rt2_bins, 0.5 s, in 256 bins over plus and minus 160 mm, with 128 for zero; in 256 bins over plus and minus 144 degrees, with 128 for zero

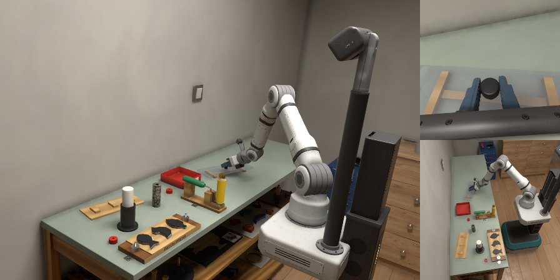R 641 -347 842, 81 -16 -56, -19 -98 1, 28. Base. Camera -323 1311 1564, 52 -80 -29, -82 -56 8

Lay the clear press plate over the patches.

0 126 135 143 129 129 128 205 128 128 128
